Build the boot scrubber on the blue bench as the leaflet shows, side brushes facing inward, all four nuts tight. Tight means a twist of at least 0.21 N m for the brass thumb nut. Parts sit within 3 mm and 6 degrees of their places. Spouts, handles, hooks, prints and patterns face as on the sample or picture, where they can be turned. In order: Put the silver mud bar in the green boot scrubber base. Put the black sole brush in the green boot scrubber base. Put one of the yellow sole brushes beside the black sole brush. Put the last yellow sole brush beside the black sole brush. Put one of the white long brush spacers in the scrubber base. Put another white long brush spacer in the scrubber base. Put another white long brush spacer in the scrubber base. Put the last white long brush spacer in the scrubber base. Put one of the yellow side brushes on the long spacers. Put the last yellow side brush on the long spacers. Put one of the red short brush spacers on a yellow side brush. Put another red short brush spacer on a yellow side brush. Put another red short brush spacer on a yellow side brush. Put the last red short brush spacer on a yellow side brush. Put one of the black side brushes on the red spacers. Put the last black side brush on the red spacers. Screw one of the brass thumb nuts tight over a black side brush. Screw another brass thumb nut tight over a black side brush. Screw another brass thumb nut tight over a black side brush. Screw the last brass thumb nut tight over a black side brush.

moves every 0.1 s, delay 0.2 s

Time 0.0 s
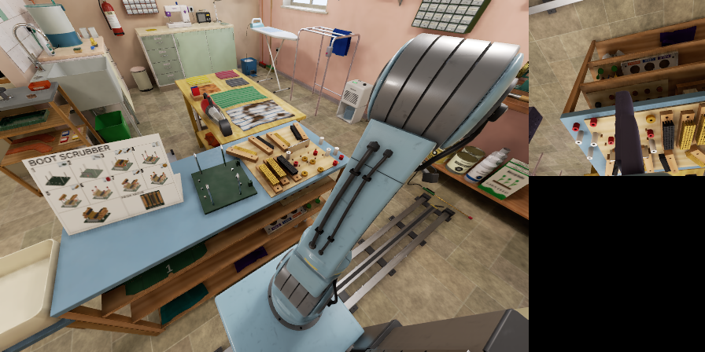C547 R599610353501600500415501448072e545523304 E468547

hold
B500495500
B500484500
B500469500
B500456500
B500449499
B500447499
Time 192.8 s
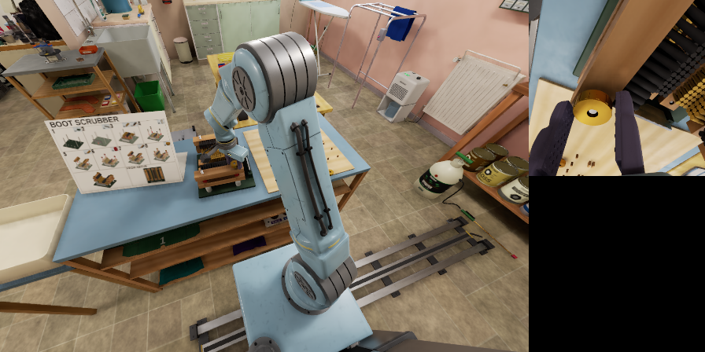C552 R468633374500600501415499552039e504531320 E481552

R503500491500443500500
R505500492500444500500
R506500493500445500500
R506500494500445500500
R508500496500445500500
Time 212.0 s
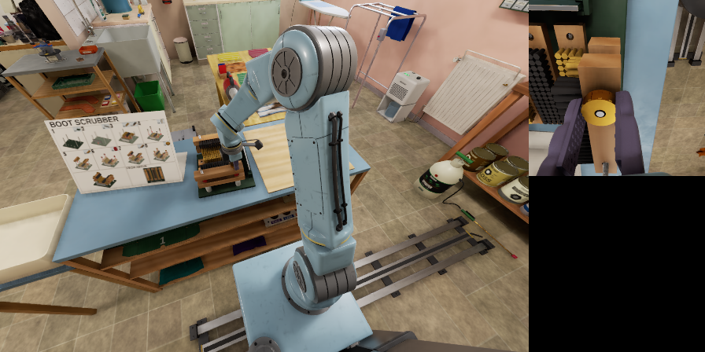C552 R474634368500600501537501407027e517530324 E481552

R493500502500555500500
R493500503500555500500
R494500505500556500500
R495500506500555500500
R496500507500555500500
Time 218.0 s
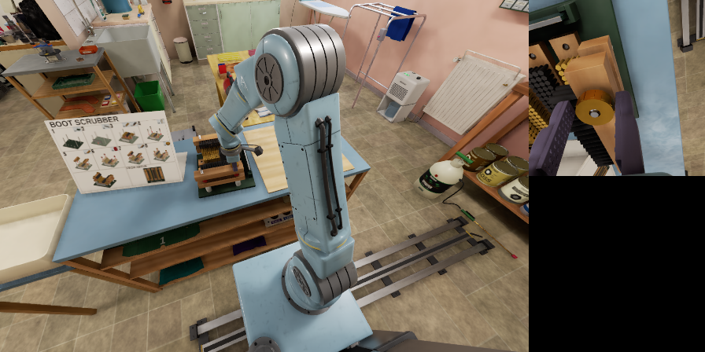C552 R474634367500600501531501405039e511529319 E481552

R505500506500452500500
R502500506500460500500
R499500505500471500500
R498500503500485500500
R498500501500496500461
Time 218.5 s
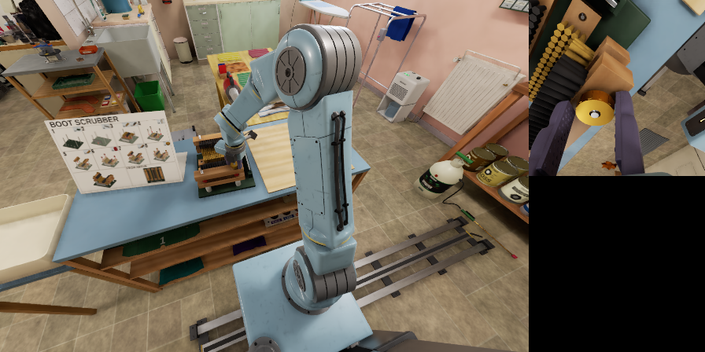C552 R476634370500600501593500464039e518530324 E481552

hold
hold
hold
hold
hold
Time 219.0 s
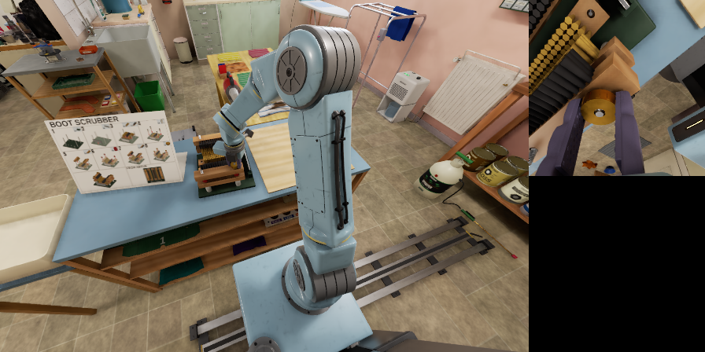C552 R476634371500600501596500471028e519530325 E481552

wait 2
R499500499500512500500
R498500497500525500500
R497500496500538500500
R496500496500548500500
R495500497500552500500
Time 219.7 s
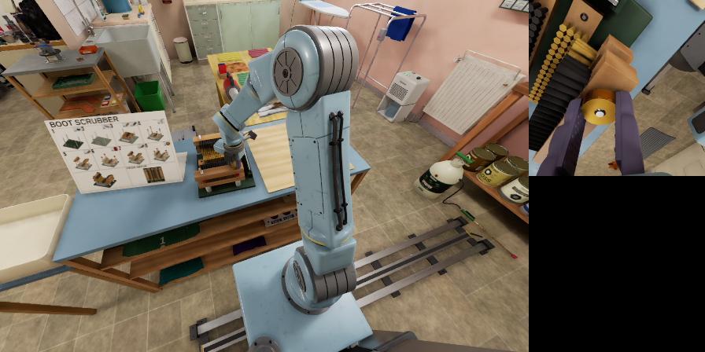C552 R475634370500600501585500447027e517530324 E481552

R494500497500554500500
R493500499500555500500
R493500500500555500500
R493500502500556500500
R493500503500556500500
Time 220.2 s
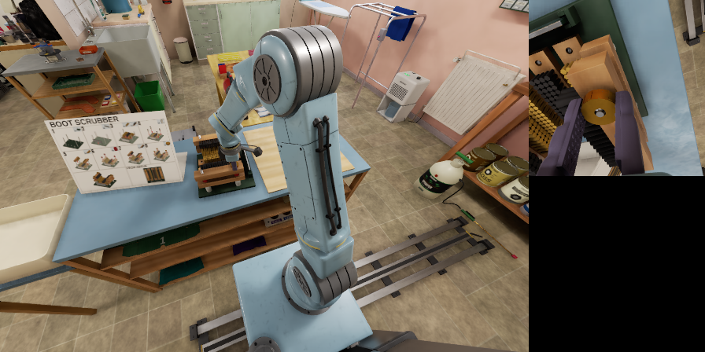C552 R473634368500600501512501401027e511529320 E481552

R494500504500556500500
R495500506500557500500
R496500507501556500500
R497500507501556500500e482504493
R499500508500556500500e482504493
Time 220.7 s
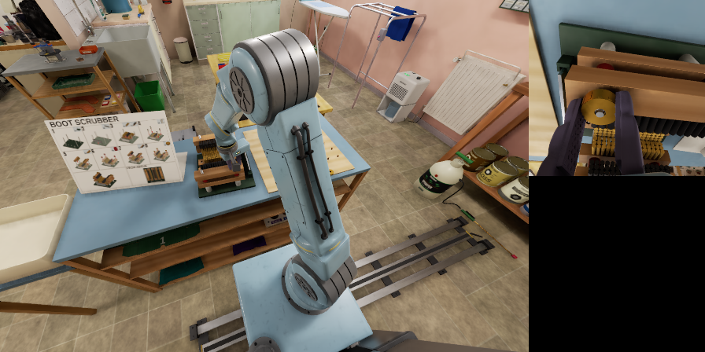C552 R470634370500600501413500450027e503530317 E481552

R500500508500556500500
R502500508500556500500
R503500507500555500500
R504500506500557500500
R505500505500556500500
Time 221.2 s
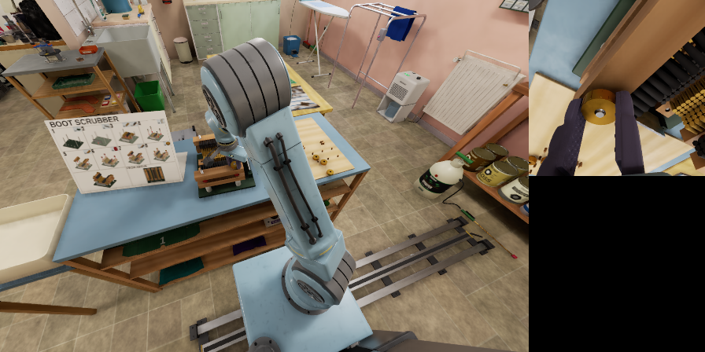C552 R470634373500600501414499552027e494532314 E481552

R506500504500556500500
R507500502500557500500
R507500500500557500500
R507501498500557500500
R506501497500556500500
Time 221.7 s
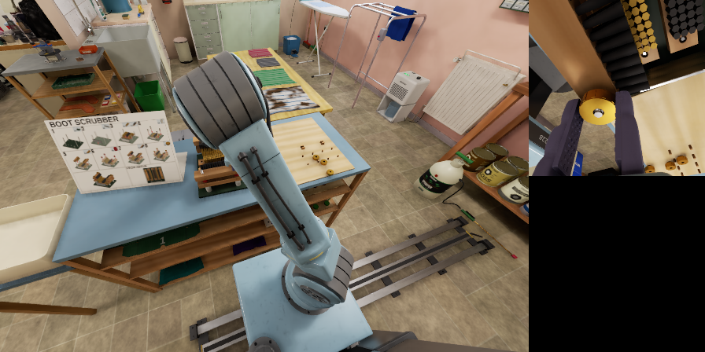C552 R473634375500600501504499600030e486535310 E481552

R506501496500556500500
R505501495500556500500
R503500493500555500500
R501500494500549500500
R501501495500540500500
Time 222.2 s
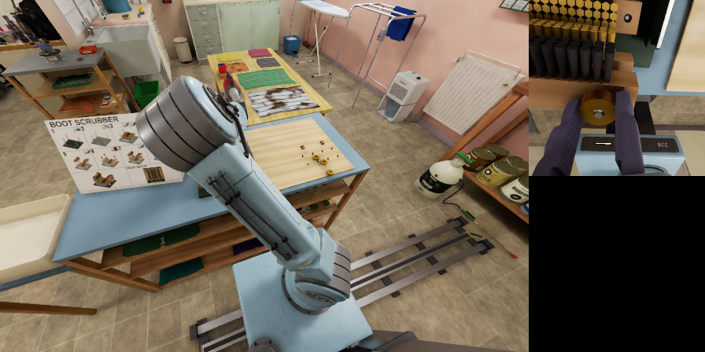C552 R476634373500600501589500546029e476540304 E481552

R500501496500531500500
R499501496499526500500e483513493
R498501497499521500500e482516493
R498501498500518500500e481518493
R498501499500511500500
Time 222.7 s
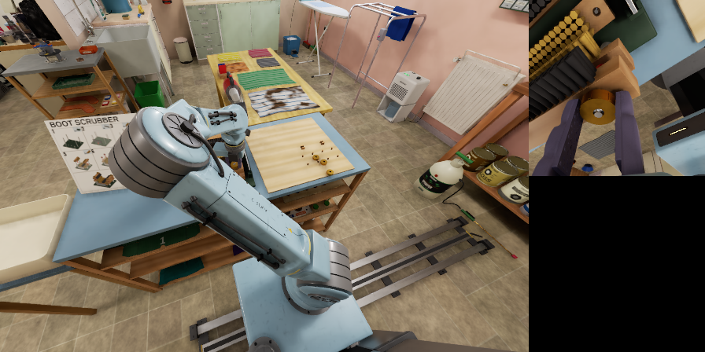C552 R476634371500600501599500486030e466546298 E481552

R499501499500504500500
R499501500
hold
R499501500500499500510
R499501500500499500509
hold
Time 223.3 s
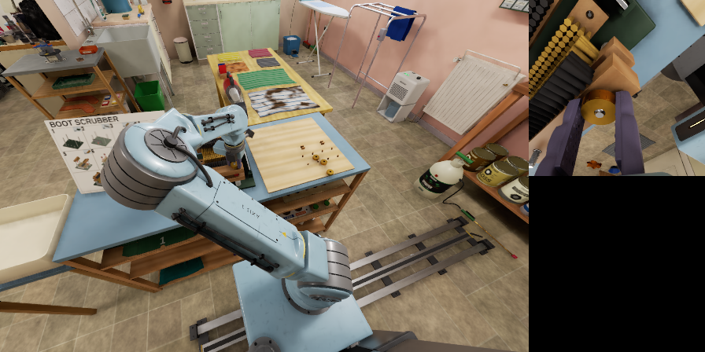C552 R476634370500600501595500469028e460551296 E481552

hold
hold
hold
R501488499e496503496
R504476499499498500504e496502492
R511475503500489500500e508491499
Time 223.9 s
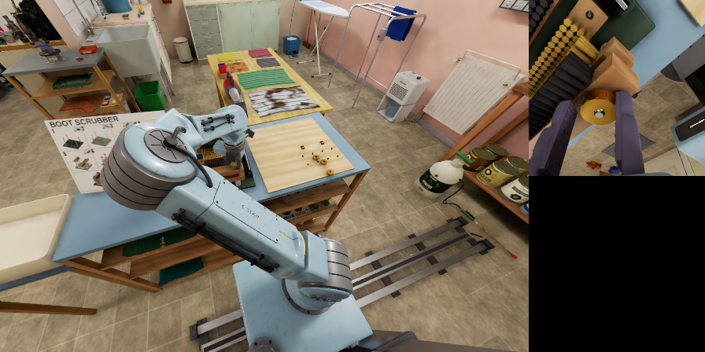C552 R476633370500600501595500469037e460551296 E481552

R518482509500479500500e521481508
R523492511500473500500e525479516
R524502511500470500500
R524508512500470500500
R524509512500470500500
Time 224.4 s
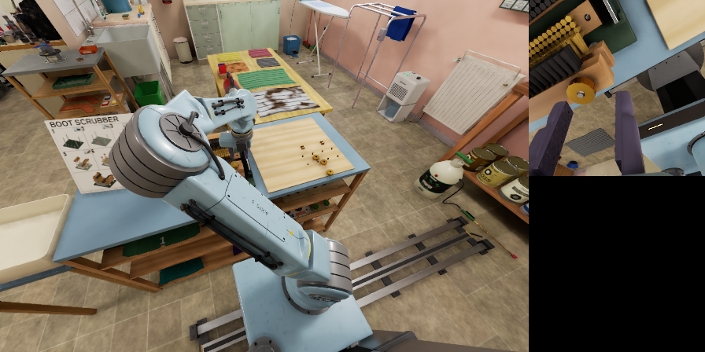C552 R484624374500600501600500502041e466545297 E481552

R525508512500470500500
R525507512500469500500
R524507512500470500500
R525508512500470500500
R525508512500470500500
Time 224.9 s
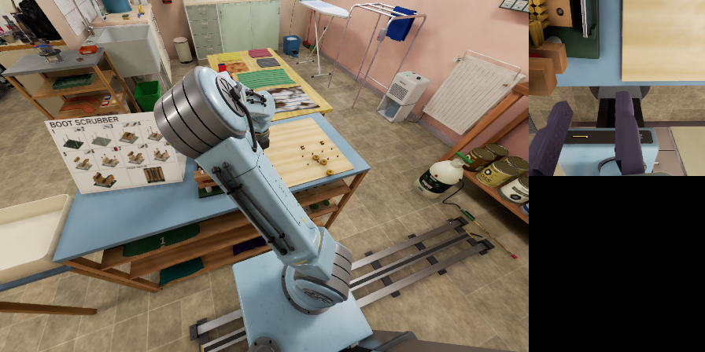C552 R498629380500600501583500556041e479539309 E481552

R524507511500470500500
R524507512500470500500
R525508512500469500500
R524508512500470500500
R524508512500470500500
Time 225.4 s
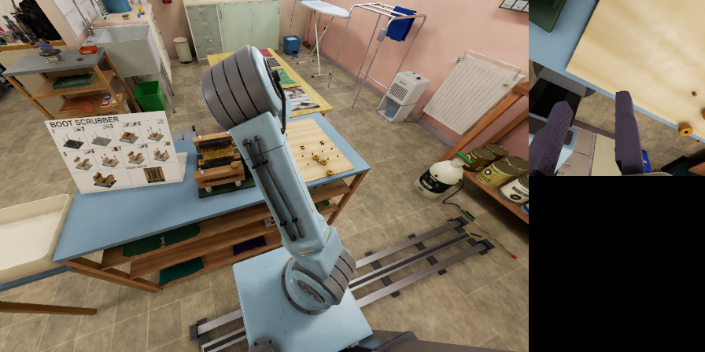C552 R512633387500600501539499592041e492536320 E481552

R524508512500470500500
R525508512500469500500
R525508511500469500500
R524508512501470500500
R524507512501470500500
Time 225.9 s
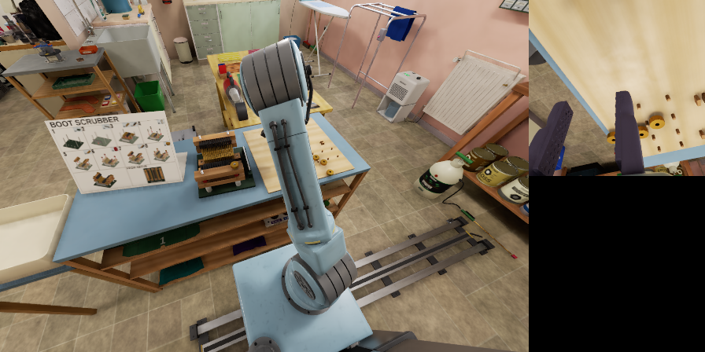C552 R526638393500600500481500598041e505537330 E481552

R524508511500470499500
R525508512500470499500
R524508512500470500500
R525508512500469500500
R524508511500470500500
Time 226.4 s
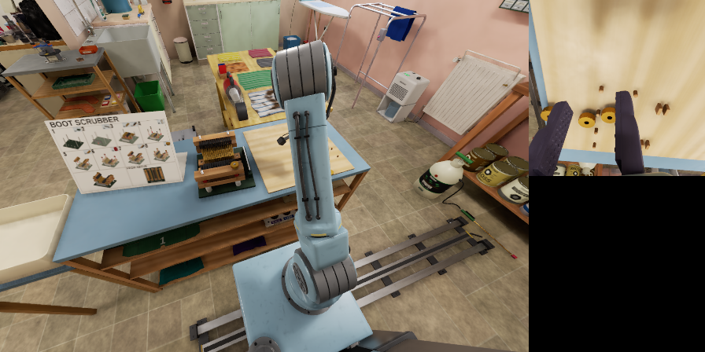C552 R539642400501600501430500571041e517539339 E481552

R524508512500470500500
R525508512500471500500
R524509512501470500500
R523511511501471500500
R518515508500479500500
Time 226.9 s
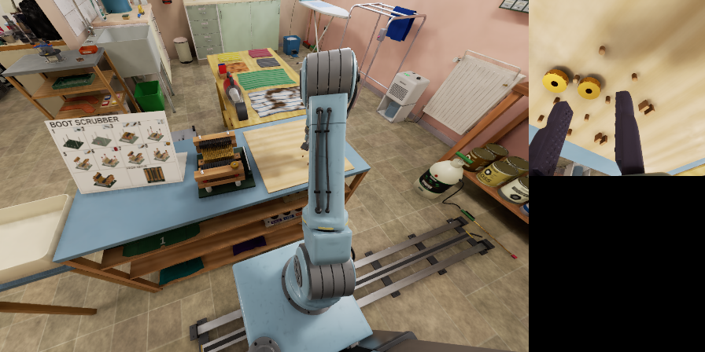C552 R553647406501600500402500522041e531543346 E481552

R510518505500488500500
R504512502500494500500
R501504500
hold
hold
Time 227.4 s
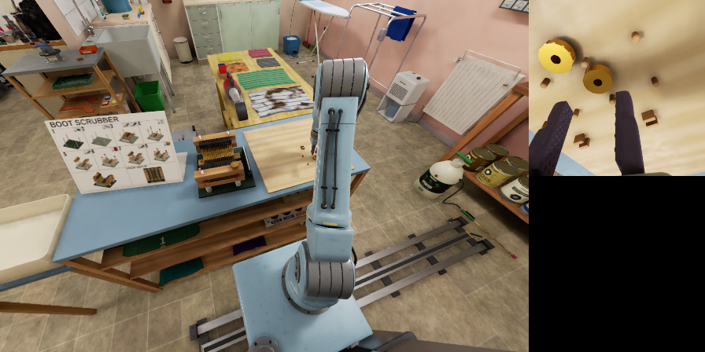C552 R559654409500600500400500493041e540549351 E481552

R501508500
R501516500
R500519500
R500519500
R501515500
R501511500
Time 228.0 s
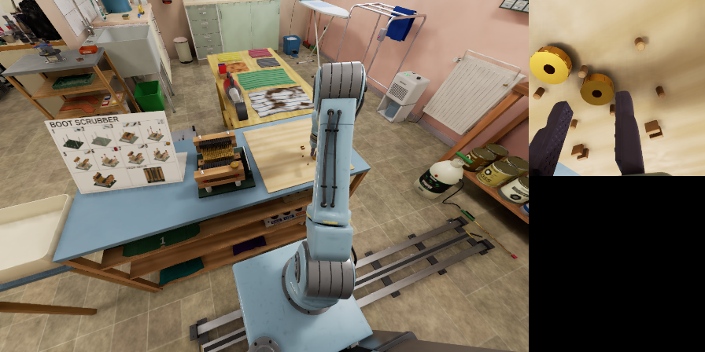C552 R559659409500600500400500493041e540552354 E481552

R502505500
R503501500
R502500500
hold
R500500500500500500460
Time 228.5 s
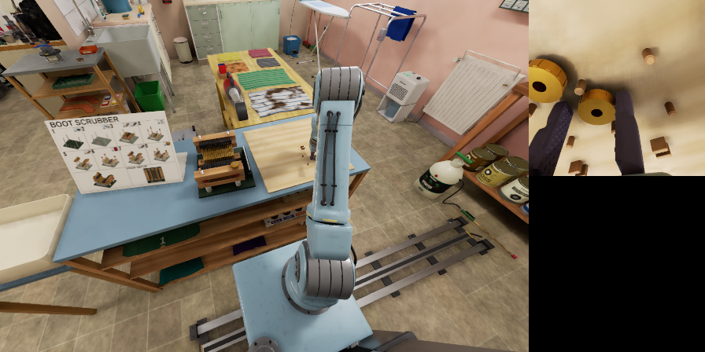C552 R560664409500600501400500493041e541554356 E481552

hold
hold
hold
hold
hold
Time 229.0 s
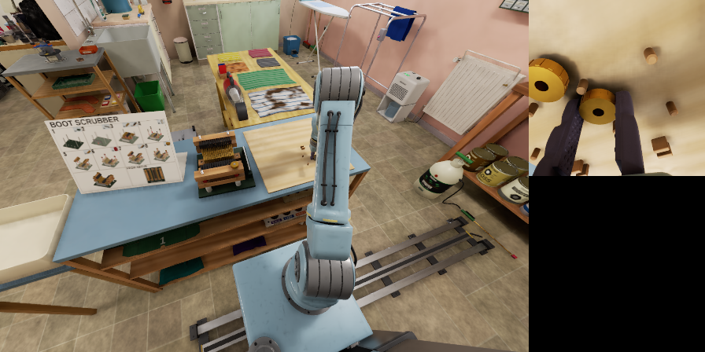C552 R561664409500600501400500493029e542554356 E481552

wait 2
R500491500
R497482501500498500500
R485476502501490499500
R470476503500481500500
R459477503500473500500
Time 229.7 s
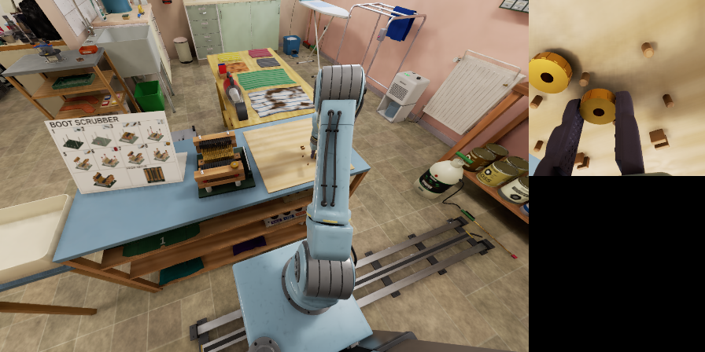C552 R560660410500600501400500492029e541552354 E481552

R456480504500470500500
R453481504500469500500
R453481505500469500500
R453481504500469500500
R453482504500469500500
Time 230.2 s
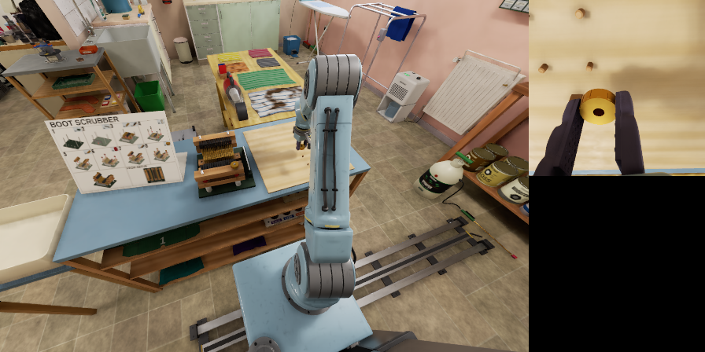C552 R542649411501600501413501451029e534546348 E481552

R453481504500469500500
R454481505500469500500
R454482504500469500500
R454482504500470500500
R452481504500469500500
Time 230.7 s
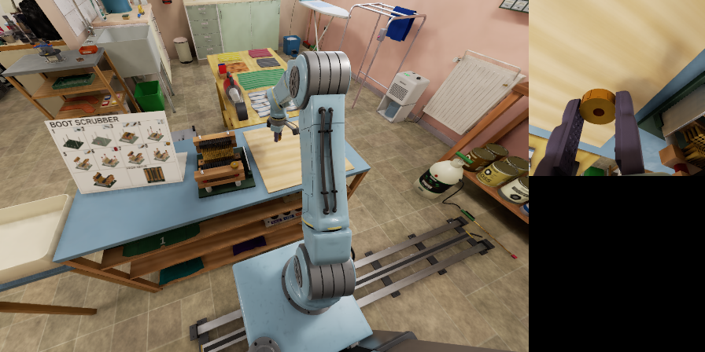C552 R513638414501600501462502408029e526544346 E481552

R454481505500469500500
R453481505500468500500
R453482504500469500500
R452481504500469500500
R455484504500470500500
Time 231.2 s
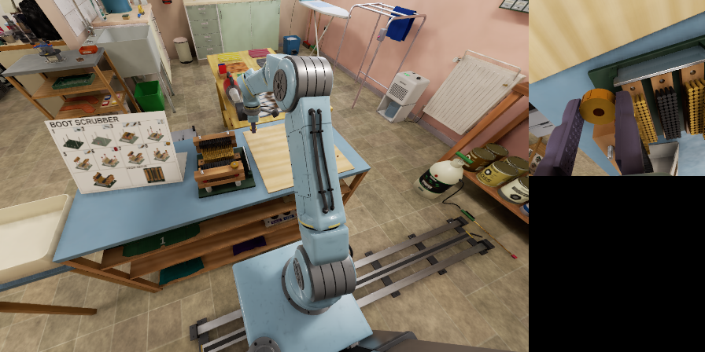C552 R487628417501600501520501402029e518546347 E481552

R459494504500472500500
R466507503500477500500
R481515502500487501500
R494517501
R501511501
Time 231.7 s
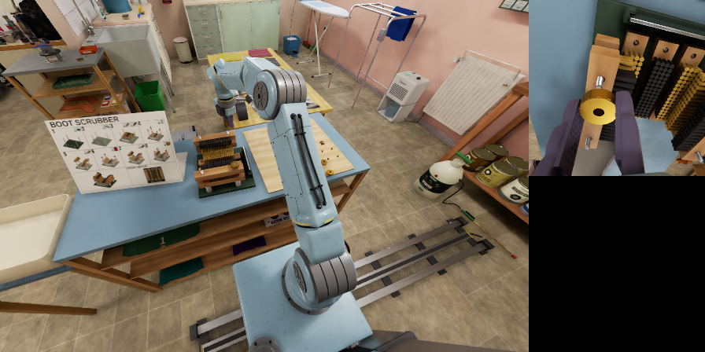C552 R464623419501600502567501426029e508555352 E481552

R500505500
hold
hold
R501501500
R501503500
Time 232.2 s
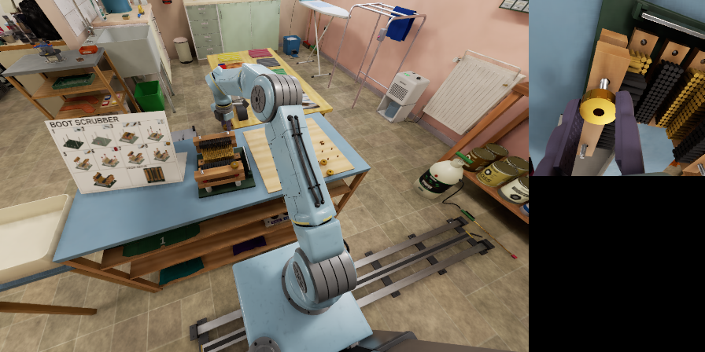C552 R462628419500600502570501428029e507557353 E481552

R500505500
R500506500
R500507500
R500508500
R500509500
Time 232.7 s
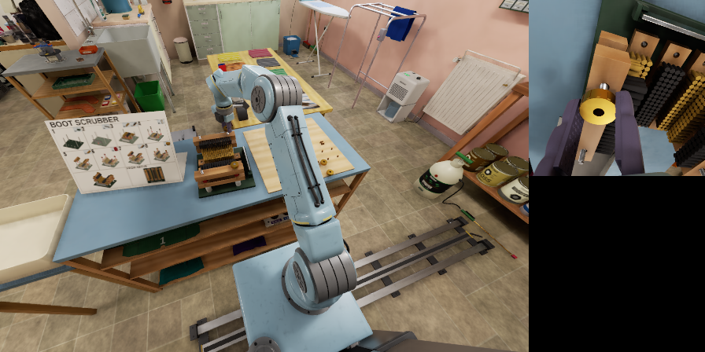C552 R462630419500600502570501428029e507557354 E481552

R500505500
hold
R500501501500500500500
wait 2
R499500500500512500500
R497500499500525500500
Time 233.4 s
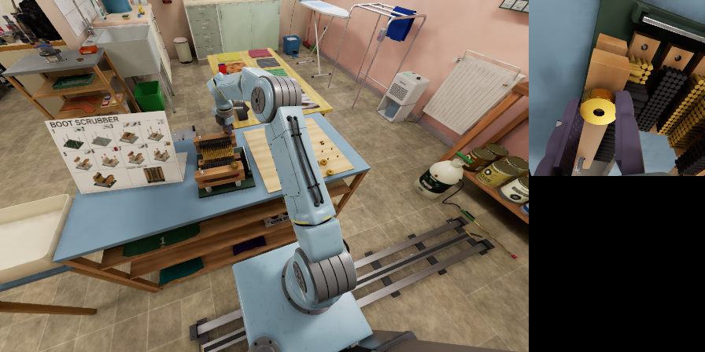C552 R462633419500600501570501428029e507558355 E481552

R496500499500538500500
R494500499500547500500
R493500500500553500500
R493500501500555500500
R493500502500554500500
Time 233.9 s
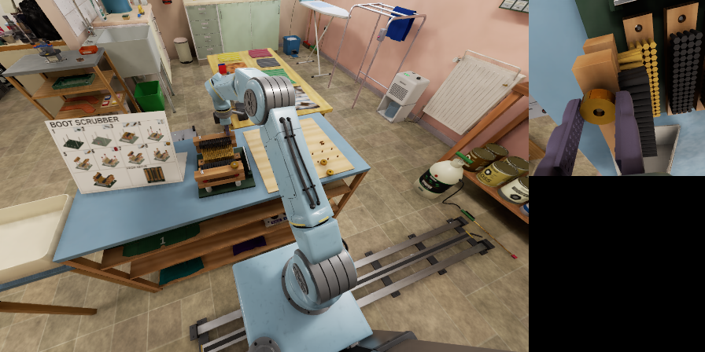C552 R460633418500600501514501401029e503558353 E481552

R494500504500555500500
R494500505500556500500
R495500506500555500500
R497500507500555500500
R498500507500555500500
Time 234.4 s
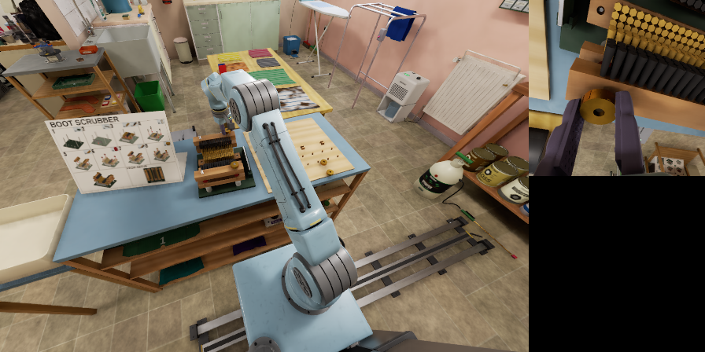C552 R457633419500600501422501437029e495559350 E481552

R499500507500556500500
R501500507500555500500
R502500507500554500500
R503500507500554500500
R504500506500553500500
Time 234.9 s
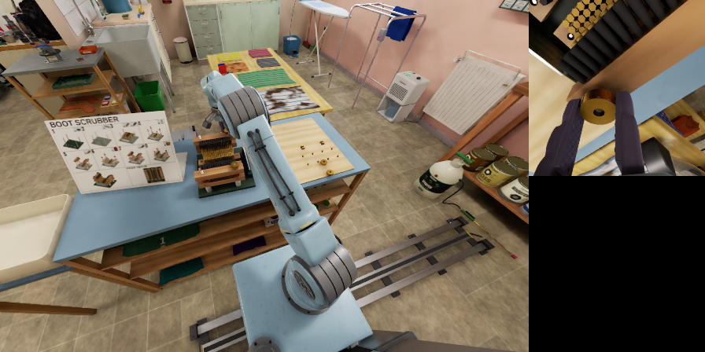C552 R456633423500600501407500536029e488563349 E481552

R505500505500555500500e488507496
R506500503500554500500
R506500502500554500500
R507500501500555500500
R507500500500554500500
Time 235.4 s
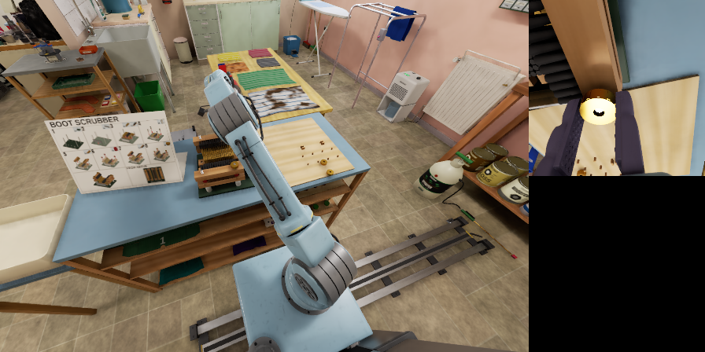C552 R459633425500600501482499598029e482567348 E481552

R506500498500554500500
R505500497500555500500
R504500496500555500500
R504500495500554500500
R502500495500554500500
